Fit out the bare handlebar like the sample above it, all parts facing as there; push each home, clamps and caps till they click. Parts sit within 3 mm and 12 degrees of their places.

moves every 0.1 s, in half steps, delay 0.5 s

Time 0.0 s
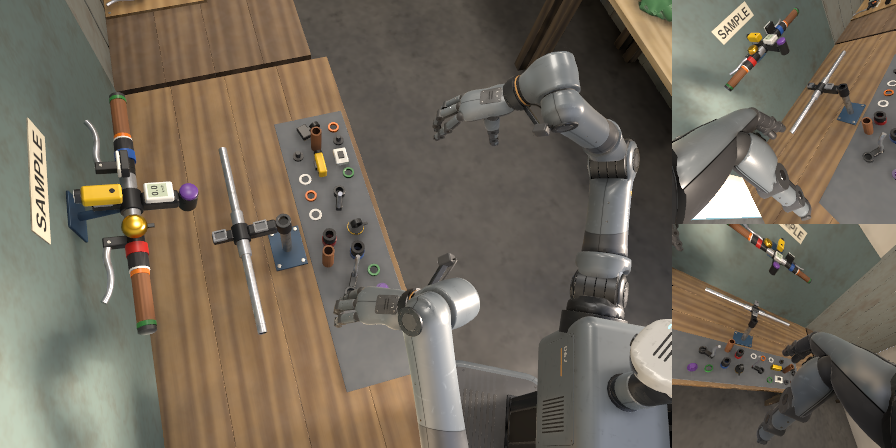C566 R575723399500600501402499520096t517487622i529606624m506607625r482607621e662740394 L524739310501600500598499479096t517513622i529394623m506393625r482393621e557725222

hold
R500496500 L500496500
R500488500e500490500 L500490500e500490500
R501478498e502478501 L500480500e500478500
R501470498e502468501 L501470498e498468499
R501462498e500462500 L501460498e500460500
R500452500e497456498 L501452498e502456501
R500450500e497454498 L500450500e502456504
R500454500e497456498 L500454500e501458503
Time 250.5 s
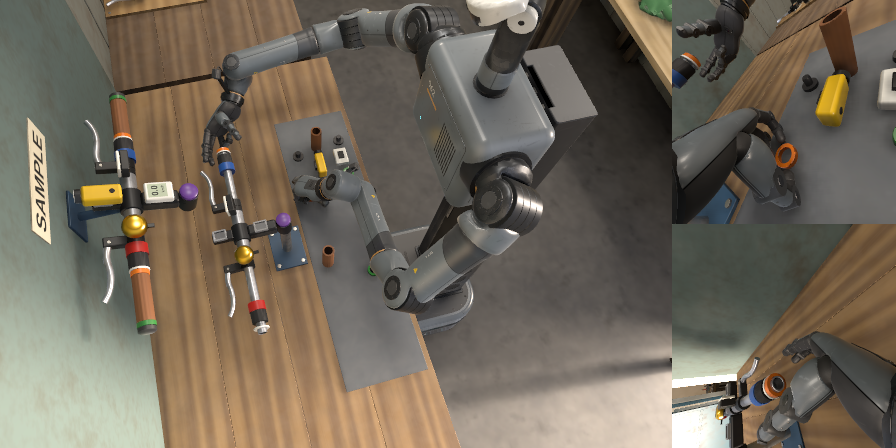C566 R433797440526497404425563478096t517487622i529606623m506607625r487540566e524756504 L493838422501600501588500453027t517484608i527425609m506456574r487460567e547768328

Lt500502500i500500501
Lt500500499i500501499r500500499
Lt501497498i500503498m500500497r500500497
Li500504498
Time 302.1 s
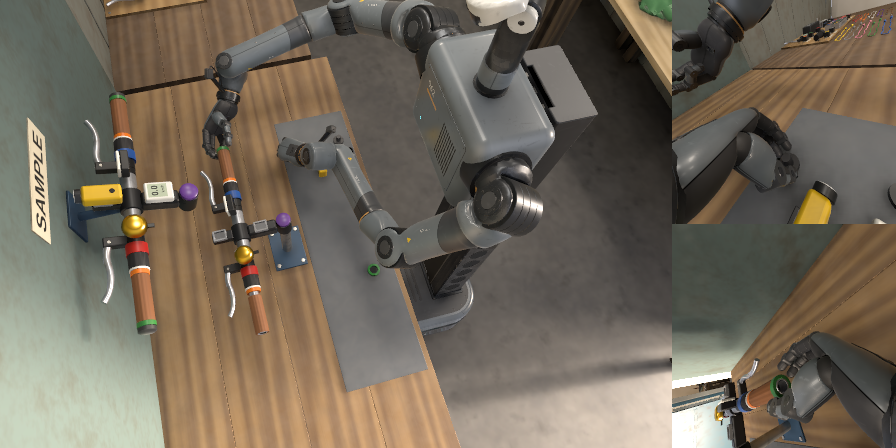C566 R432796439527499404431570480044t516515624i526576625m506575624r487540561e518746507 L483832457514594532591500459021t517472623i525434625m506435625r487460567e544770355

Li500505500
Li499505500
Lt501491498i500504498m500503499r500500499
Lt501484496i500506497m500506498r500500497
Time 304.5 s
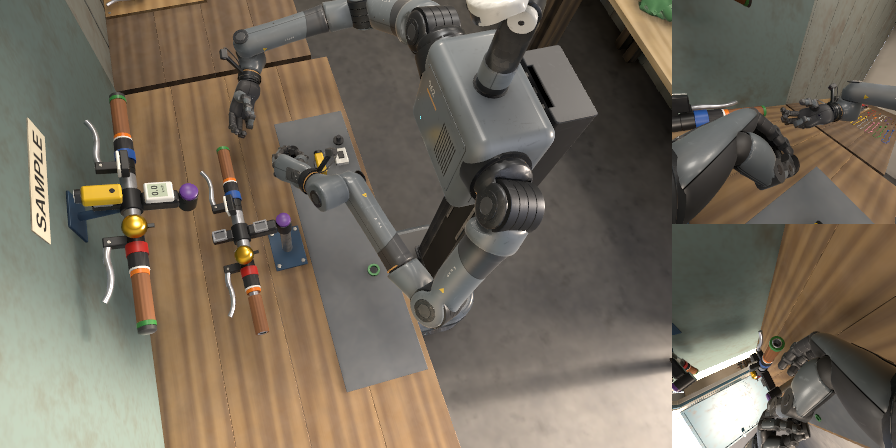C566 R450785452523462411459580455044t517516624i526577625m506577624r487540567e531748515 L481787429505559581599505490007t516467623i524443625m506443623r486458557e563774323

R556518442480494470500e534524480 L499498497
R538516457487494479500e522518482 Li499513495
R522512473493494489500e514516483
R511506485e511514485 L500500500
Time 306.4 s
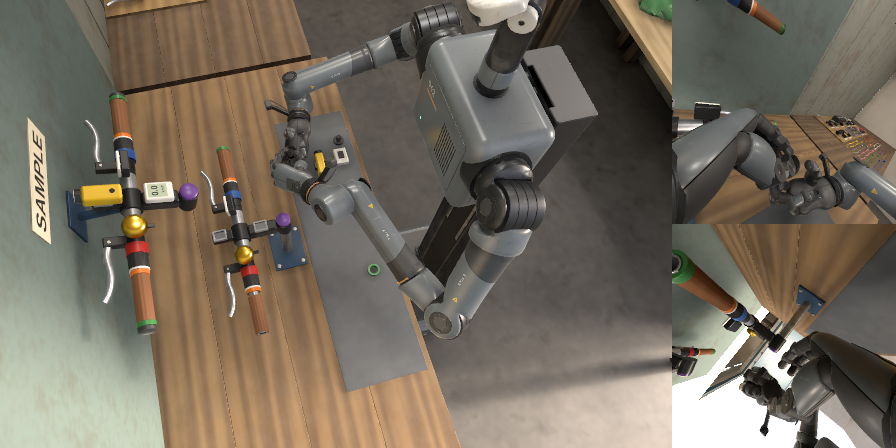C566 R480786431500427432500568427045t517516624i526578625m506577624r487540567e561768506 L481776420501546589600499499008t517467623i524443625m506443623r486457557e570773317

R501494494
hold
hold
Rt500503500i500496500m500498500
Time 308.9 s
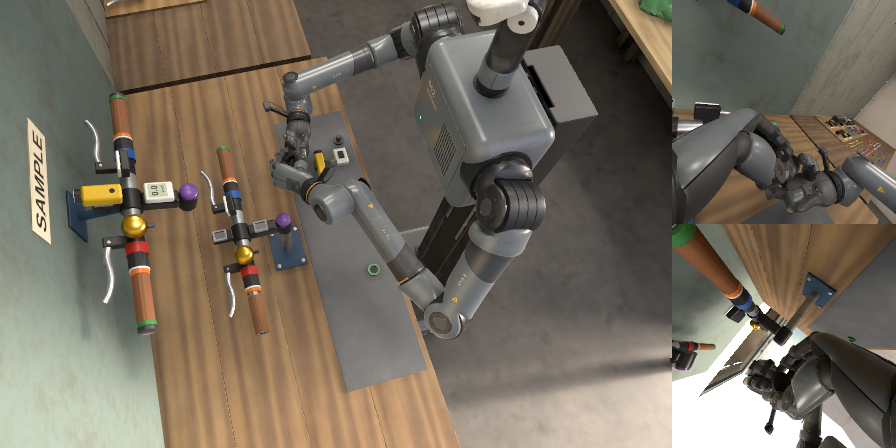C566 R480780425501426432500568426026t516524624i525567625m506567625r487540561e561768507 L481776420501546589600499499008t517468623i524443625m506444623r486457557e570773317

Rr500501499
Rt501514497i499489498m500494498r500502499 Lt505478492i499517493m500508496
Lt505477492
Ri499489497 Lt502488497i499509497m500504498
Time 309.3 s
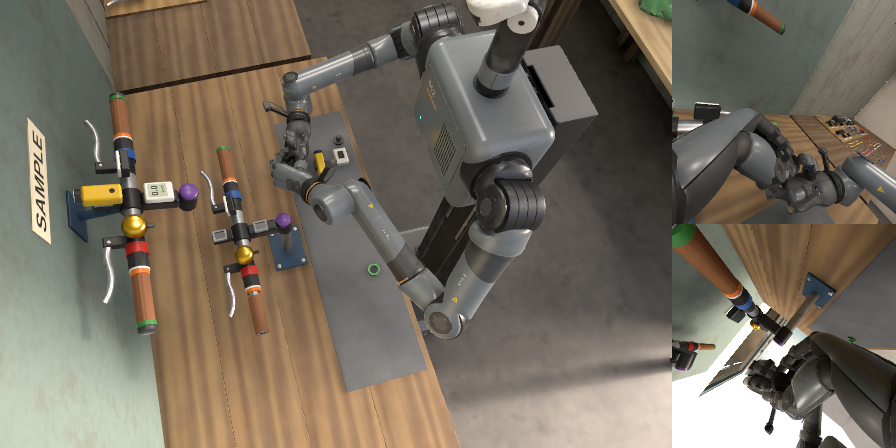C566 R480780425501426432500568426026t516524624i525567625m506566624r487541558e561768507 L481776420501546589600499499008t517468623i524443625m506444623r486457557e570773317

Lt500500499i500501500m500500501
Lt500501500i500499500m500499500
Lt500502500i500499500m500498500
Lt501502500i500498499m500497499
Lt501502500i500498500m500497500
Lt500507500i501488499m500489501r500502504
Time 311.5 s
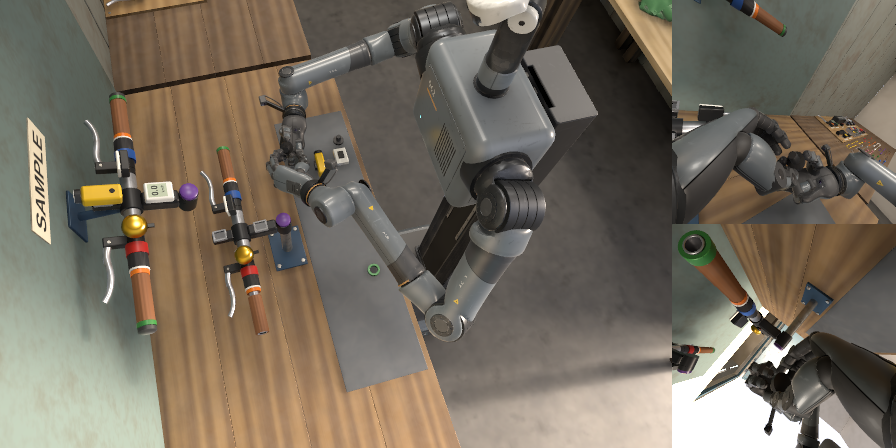C566 R476781430502430428499571430026t516524624i525566625m506566624r486543556e559766508 L481774418501546589600499499031t517477623i526430624m506429625r487460567e570772316

R418530543539496516500 L516534541479544516500t500515500i501486500m500485500
R419524530539494516500 L516540544478544518500
R419518516539492516500 L516546544478544518500
R426512501536492514500 L516552544478544518500
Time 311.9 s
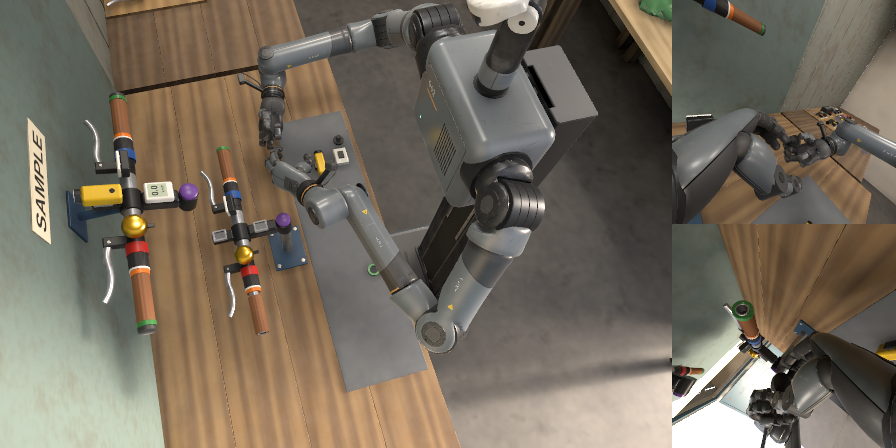C566 R461787444509448415492585448026t516524624i525566625m506566624r486543556e547762511 L483774419513553584598506481058t517490624i527416624m506416625r487460567e563764308

R438506488530492512500 L516558541480544519500
R456502480522494510500 L519564543480544519500
R475500479514498508500 L520568546478544518500
R489500487507500504500 L520574546478542518500
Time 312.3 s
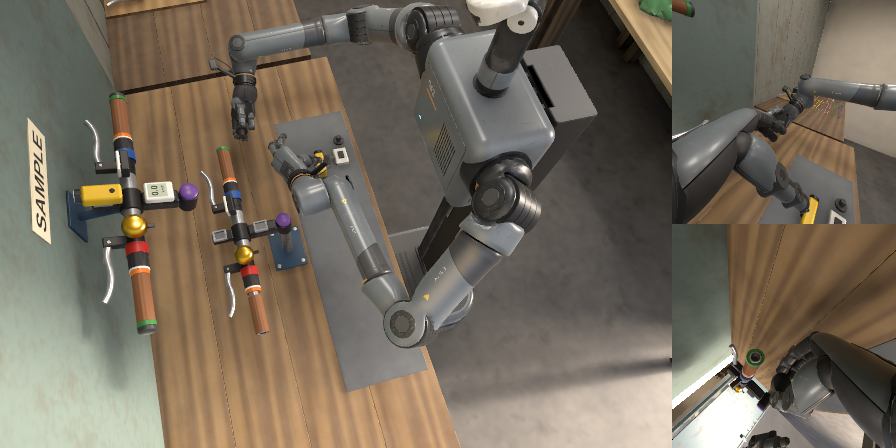C566 R443794452518477404483595474026t516524624i525566625m506566624r486543556e530756508 L487782428530568566585512448092t517508623i529399624m506399625r487460567e544750307

R498500495 L520582546478542518500
L520582541480540519500
L517576535484534516500e487512580
L511560525487526511500
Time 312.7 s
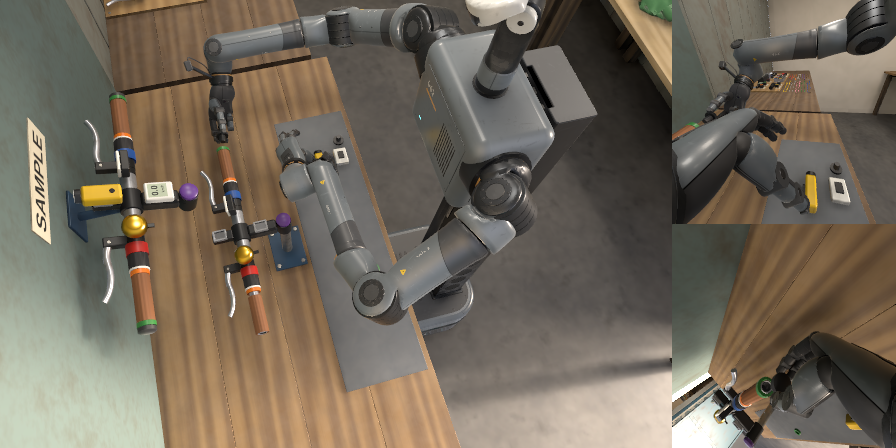C566 R431796450524498403475597492026t516524624i525566625m506566624r486543556e516751501 L491797437539582543561512421093t517508623i529399625m506398625r487460567e529741317

R499498497 L507540516492516507500
L505522507497508505500
L502510501
L500502500499500502500
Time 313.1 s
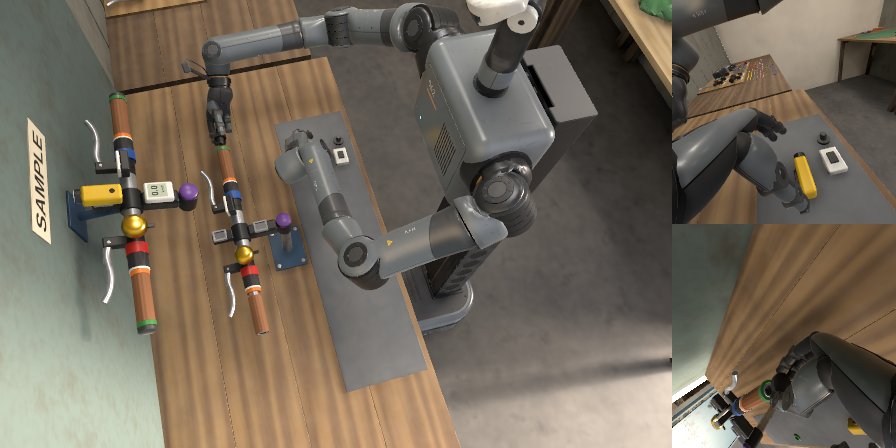C566 R430796449524501403474596494026t516524624i525566625m506566624r486543556e515750501 L496815446537591517532505405093t517508623i529399625m506398625r487460567e522743336

hold
hold
hold
R503500495497502501500
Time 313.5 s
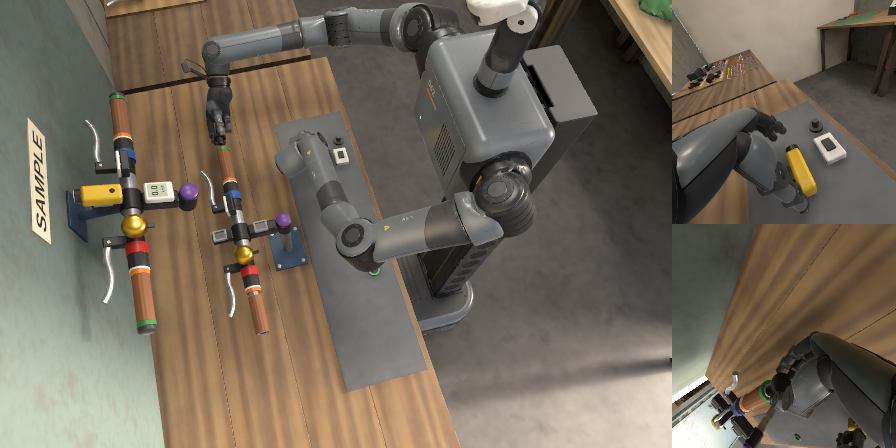C566 R430796448524500403474596494026t516524624i525566625m506566624r486543556e515750501 L497823449534594508521501402093t517508623i529399625m506398625r487460567e521745346

R507502488497504501500
R507500488502510501500
R508498491508516502500
R507498492506512501500e523496525
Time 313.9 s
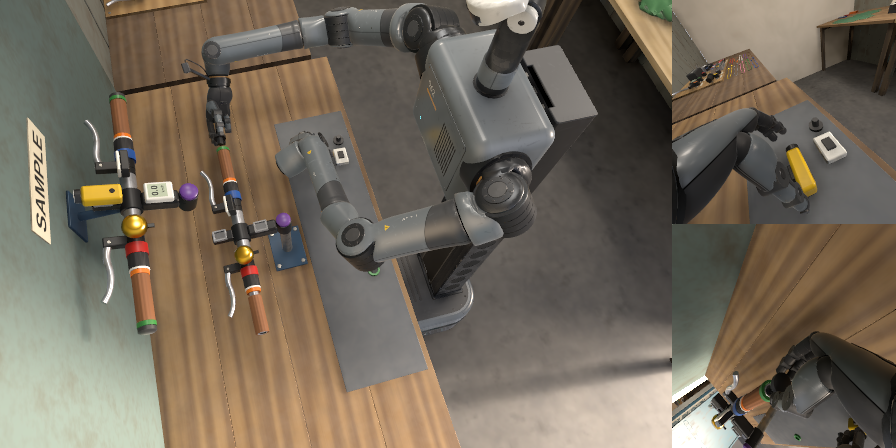C566 R430796448524500403474596494026t516524624i525566625m506566624r486543556e515750501 L497823449534594508521501402093t517508623i529399625m506398625r487460567e521745347

R504500493
R501498494
R501500494
R502498497 L500500500
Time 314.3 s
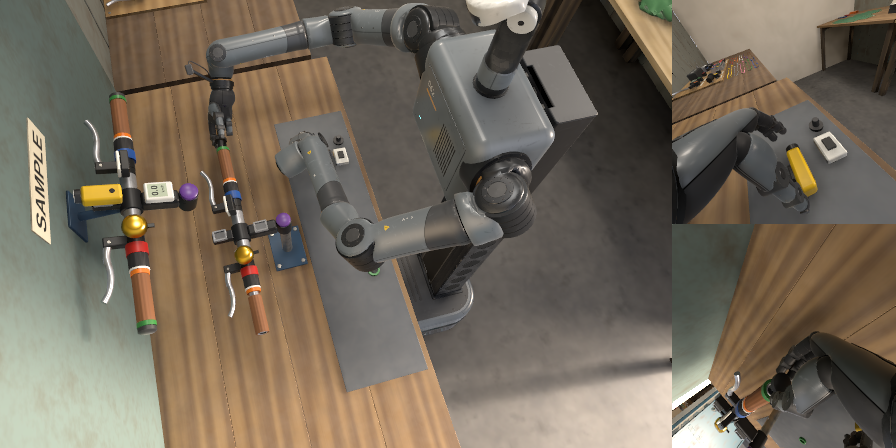C566 R431796446518501402473596496026t516524624i525566625m506566624r486543556e518752502 L497823448534594508521501402093t517508623i529399625m506398625r487460567e521745347

R505496498
R506496501
R506496501
R503498499498496499500
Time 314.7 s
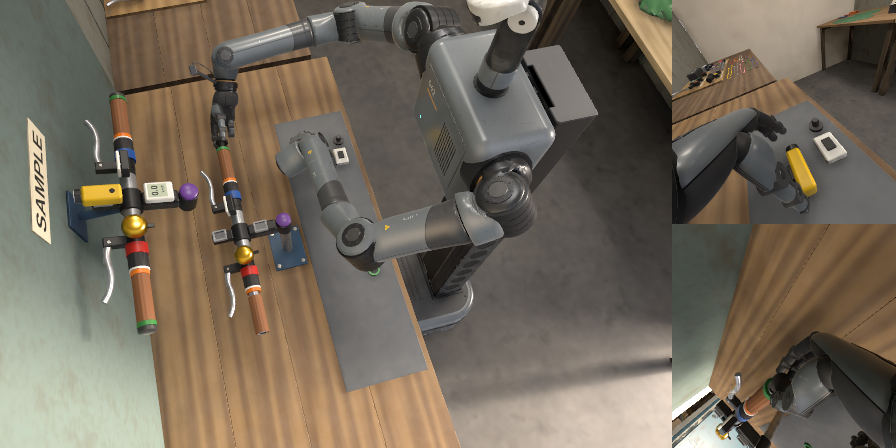C566 R432796445515503401473596499026t516524624i525566625m506566624r486543556e521751506 L497823449534594508521501402093t517508623i529399625m506398625r487460567e521745347

R499500497496490500500
R497502494492486498500
R495502493490486497500
R496502491492486498500
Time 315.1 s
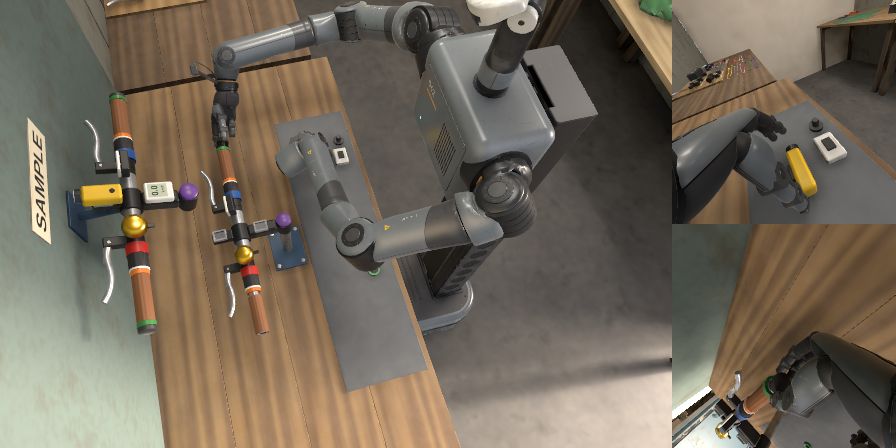C566 R433796444515503401473596499026t516524624i525567625m506566624r486543556e521751506 L497823449534594508521501402093t517508623i529399625m506398625r487460567e521745347

R496502486494486499500
R497502489496490500500
R498500495
hold
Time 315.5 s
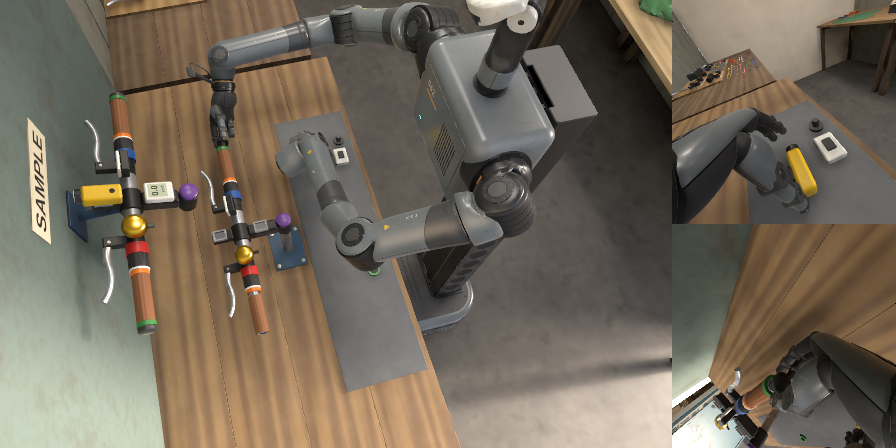C566 R432796444522499402474596493025t517524624i525567625m506566624r486543556e518751503 L497823449534594508521501402093t517508623i529399625m506398625r487460567e521745347

hold
hold
hold
R501500498500502500500
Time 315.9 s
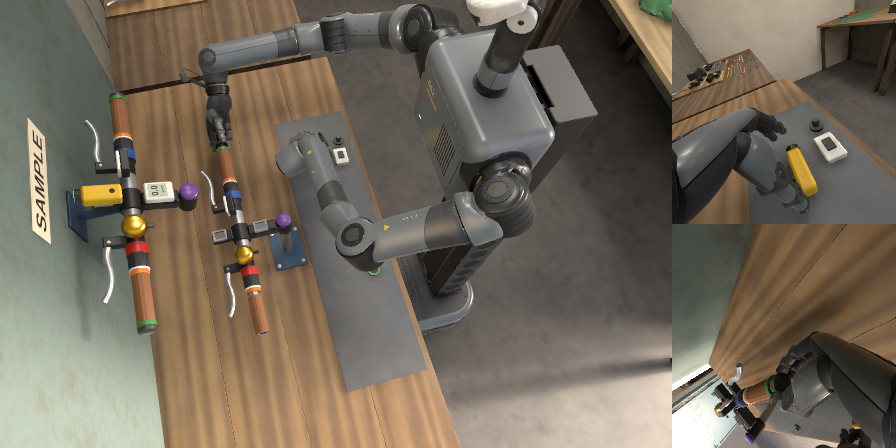C566 R431796443530494405476596487026t516524624i525566625m506566624r486543556e512751497 L497823449534594508521501402093t517508623i529399625m506398625r487460567e521745347

R501500494
R502498492
R502498492t502512498i499493499m500496499
R500500496498502499500t501504500i500498500m500499500
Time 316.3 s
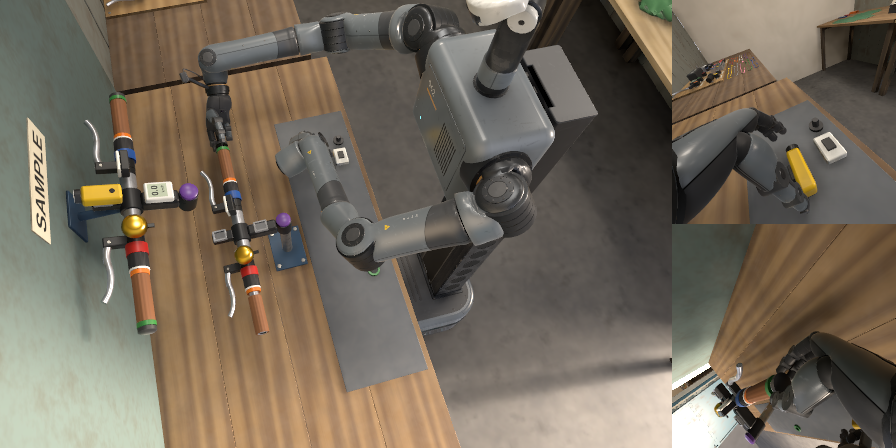C566 R431796442530494405476596487026t516524624i525566625m506566624r486543556e512751496 L497823449534594508521501402093t517508623i529399625m506398625r487460567e521745347

Rt500499500i500501500m500501500
R502498497500500500500t500499500m500502500
R501498494t500499499i500502499m500503500
Rt500498500i500502500m500503501
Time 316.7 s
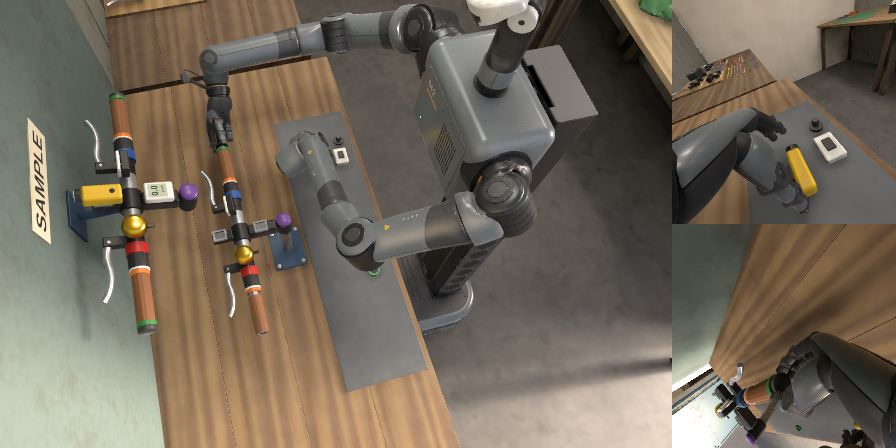C566 R432796442529494405476596487026t516524624i525566625m506566624r486543556e512752497 L497823449534594508521501402093t517508623i529399625m506398625r487460567e521745347

Rt500495500i501507500m500507501r500499502
Rm500509501r500499505
Rt500499500i500504500r500499505
Rm500502500r500499505
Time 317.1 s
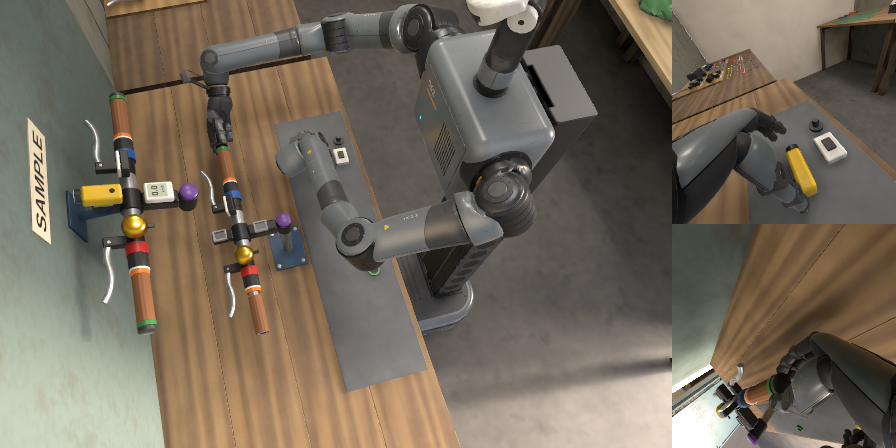C566 R432796441529494404476596487029t516522624i525568625m506567624r486543556e513752497 L497823449534594508521501402093t517508623i529399625m506398625r487460567e521745347

R500500504m500499500r500499505
R500500512r500499505
R497498517t500505499i500495499m500498500r500499504
R499498518504504500500t500510499i499489499m500493500
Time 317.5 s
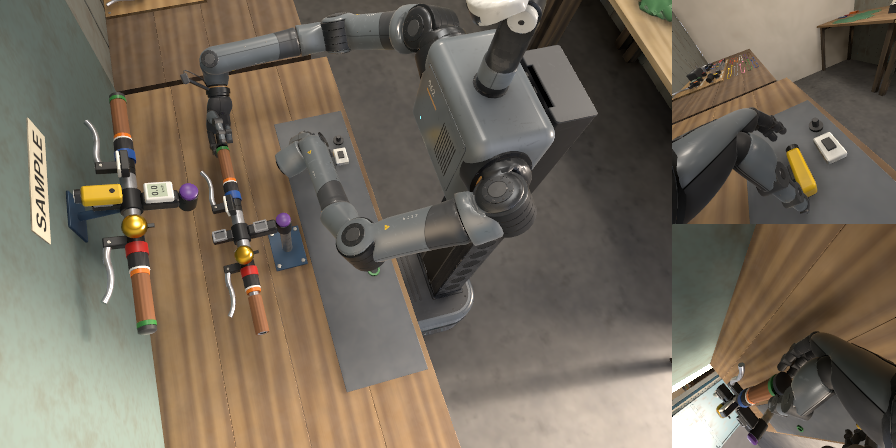C566 R432796441529494404476596487040t516518624i526574625m506574625r487542559e513752497 L497823449534594508521501402093t517508623i529399625m506398625r487460567e521745347

R499498513508506502500t500513500i499487500m500488500
R502498508508506502500t500511500i499488500m500488500
R501498503508506502500t500508500i500495500
Rt500504500i500496500m500495500
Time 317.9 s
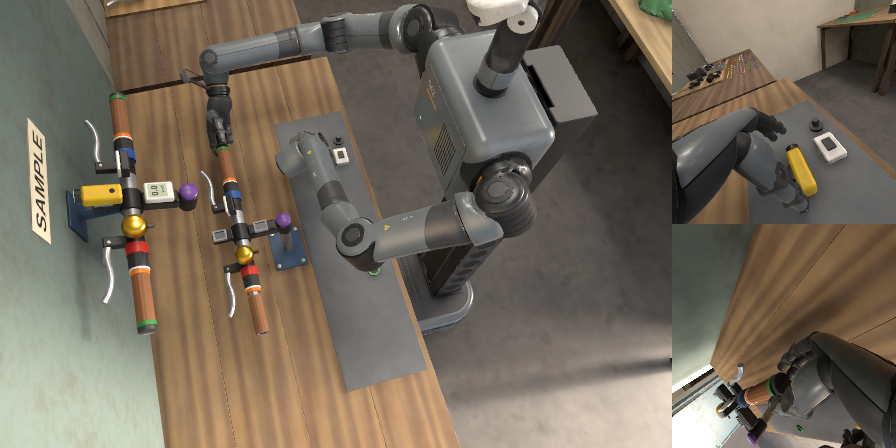C566 R432796442529494404476596487039t516519624i526575625m506574624r487541565e513752497 L497823449534594508521501402093t517508623i529399625m506398625r487460567e521745347

Rt501500500i500498500m500499500
R500500496t501504499i500496499m500497499r500500499
R504500489t501501499i500498499m500499499r500500499
R506500481t500506498i500497499m500497499
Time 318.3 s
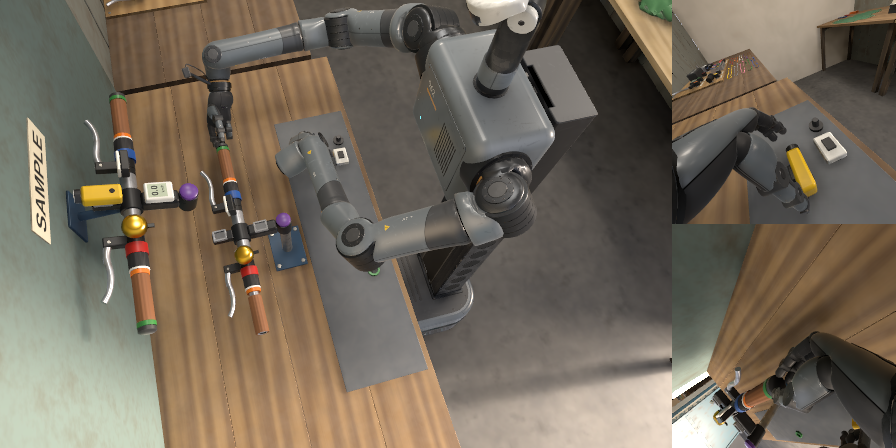C566 R431796445525499403475596493013t516532624i525561625m506562625r487540567e515751500 L497823449534594508521501402093t517508623i529399625m506398625r487460567e521745347

R509498473t500501500i500500501m500500501
R510498462t500506499i500498500m500498500r500500499
R512498454r500500498 L501498494
R513498452500496500500r500500497
